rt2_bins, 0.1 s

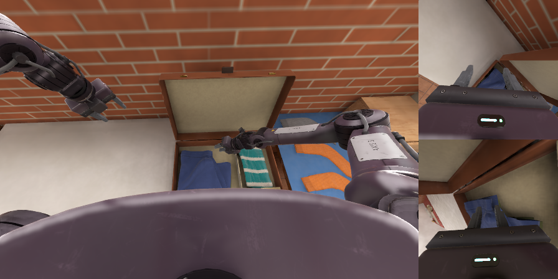R 467 -72 114, 20 61 -77, -23 -73 -64, 29. L 472 336 449, 27 -1 -96, 60 -78 17, 69. Base. Camera 122 -2 847, 48 -2 -88, -4 -100 0

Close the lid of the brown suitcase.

0 128 127 135 127 130 124 188 128 128 128 128 128 128 95 128 128 128
